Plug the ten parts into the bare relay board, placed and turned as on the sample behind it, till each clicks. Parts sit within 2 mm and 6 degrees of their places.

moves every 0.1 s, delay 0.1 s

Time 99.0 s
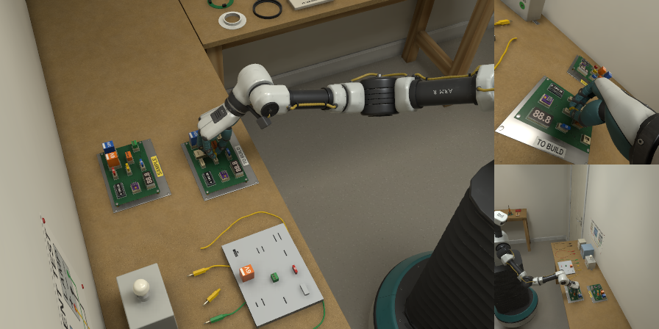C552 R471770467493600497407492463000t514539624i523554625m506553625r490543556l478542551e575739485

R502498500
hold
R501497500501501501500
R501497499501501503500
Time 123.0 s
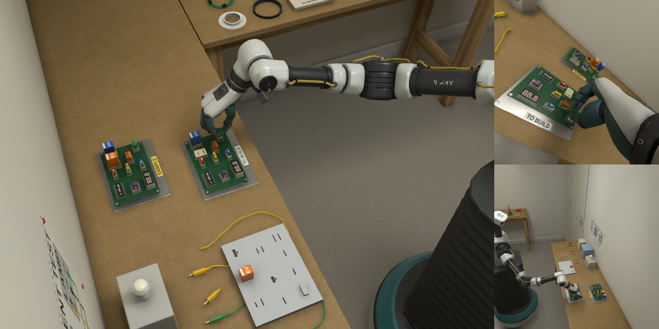C552 R474764482500600499407500463008t515535624i524558626m506558625r490542556l478541551e575731492

R500513503
R502506499
hold
hold
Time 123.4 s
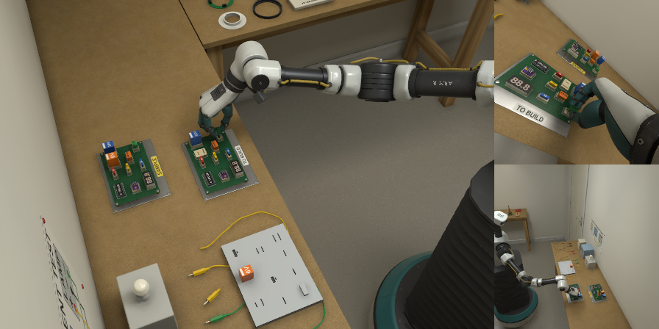C552 R472770486500600499407500463008t515535624i524558626m506558625r490542556l478541551e574732491

hold
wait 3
R503497499
hold
hold
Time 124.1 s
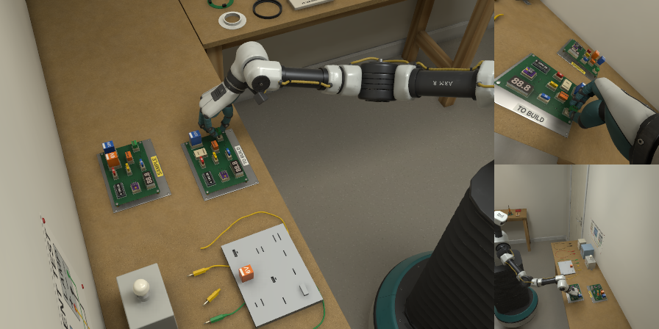C552 R473769486500600500407500463008t515535624i524558626m506558625r490542556l478541551e574732491

hold
R502499500499500501500
R503499501498501502500
R503500501
R503499501499501502500t501516494m500492496r499501500
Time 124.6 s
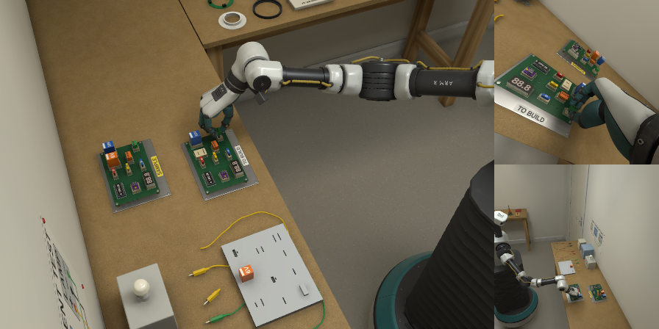C552 R473770486499600498407498464008t515535624i524558626m506558625r490542556l478541551e575732492

R503500500499500501500
R502500500
R502501500
R502501499
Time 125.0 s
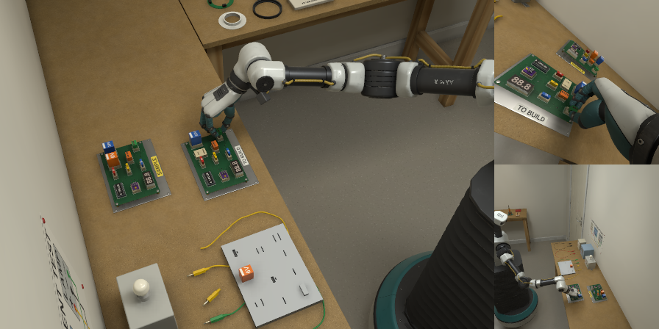C552 R473770486498600497407497464008t514535624i523557626m507558625r489543556l478541551e576732494

R502501500
R502501500
R502502500
R502503500
